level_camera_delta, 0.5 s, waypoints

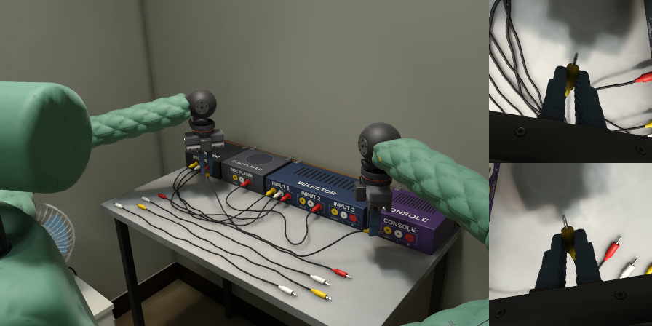R 267 561 886, -1 100 -1, -7 -1 -100, 11. L -141 559 1246, 0 100 -1, 98 1 22, 11. Base. Camera 1431, -2 40 92, 100 5 0

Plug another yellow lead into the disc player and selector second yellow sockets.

R392501646501436500489 L532500525501566500489 B500500500
